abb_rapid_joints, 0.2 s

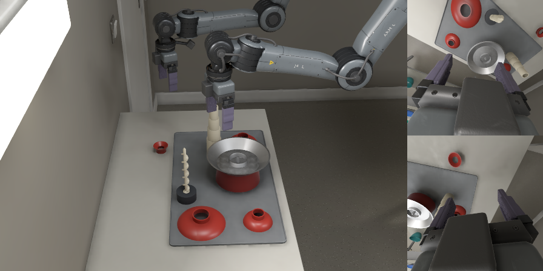R joints 19 3 10 76 -1 -95 -9, 537 -332 1098, 0 0 -100, 0 -100 0, 94. L joints 22 -7 -18 84 3 -108 17, 528 82 1185, 0 0 -100, 0 -100 0, 94. Torso joints 771. Base. Camera 1019 1141 1918, -32 -76 -56, -92 40 -2
T_ROB_R: MoveAbsJ [19.1,3.2,9.6,76.1,-0.6,-95.3,-9.4], vmax, fine, tool0;
T_ROB_R: g_MoveTo 94.0;
T_ROB_L: MoveAbsJ [22.2,-6.7,-18.5,84.4,3.1,-107.7,16.7], vmax, fine, tool0;
T_ROB_L: g_MoveTo 94.0;
Set_torso [771.4];
Set_base [0.0,0.0,0.0];

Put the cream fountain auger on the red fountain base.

T_ROB_R: MoveAbsJ [19.1,3.3,9.4,76.0,-0.6,-95.3,-9.4], vmax, fine, tool0;
T_ROB_L: MoveAbsJ [22.2,-6.8,-18.4,84.5,3.1,-107.6,16.6], vmax, fine, tool0;
Set_base [5.4,29.7,-3.9];
